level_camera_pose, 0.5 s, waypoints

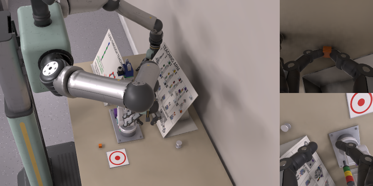R 67 1232 1046, -1 100 0, -100 -1 -3, 31, tips 0 -25 145, 23 98 133, 0 24 147, -23 101 131. L 114 1413 1599, -5 98 -20, 96 -1 -28, 8, tips 0 15 143, 23 -80 144, 0 -11 144, -23 -87 141. Base. Camera 1432, 2 71 71, 100 -3 0
R517808511499600500400499497031t500500500i500500500m500500500r500500500 L528853650495598480596499472008t500500500i500500500m500500500r500500500 B500500500

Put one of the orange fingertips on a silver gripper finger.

R517808511499600500400499497032t500500499i500504496r500503497 L527844650495598480597500474000t500469482i500502501m500544466r500498499
